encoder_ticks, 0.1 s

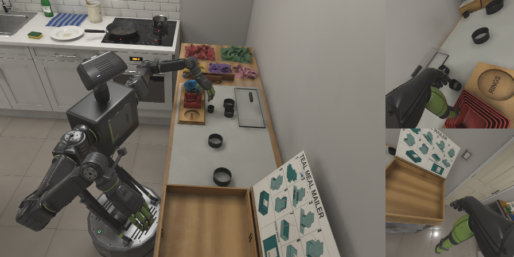R joints 92 72 -48 107 -98 101 -150, 433 -372 309, 0 0 -100, 100 0 0, 96, tips 15 -12 123, 21 106 124, 4 106 125, -13 107 122, -28 104 102. L joints 119 122 -101 109 91 -72 -19, 279 560 101, 1 0 -100, -100 9 0, 69, tips 15 -5 124, 21 -88 125, 4 -88 125, -12 -88 122, -28 -90 108. Torso joints 411. Base. Camera 770 -729 1140, -28 67 -69, 90 43 5
3097,2864,1498,3260,937,3195,345,96,15,-12,123,21,106,124,4,106,125,-13,107,122,-28,104,102,3399,3441,897,3285,3088,1230,1832,69,15,-5,124,21,-88,125,4,-88,125,-12,-88,122,-28,-90,108,411,0,0,2048

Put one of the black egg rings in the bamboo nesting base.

3097,2863,1498,3260,937,3195,345,96,15,-12,123,21,106,124,4,106,125,-13,107,122,-28,104,102,3409,3381,862,3210,3158,1228,1709,69,15,-5,124,21,-88,125,4,-89,125,-12,-89,122,-28,-90,108,411,0,0,2048
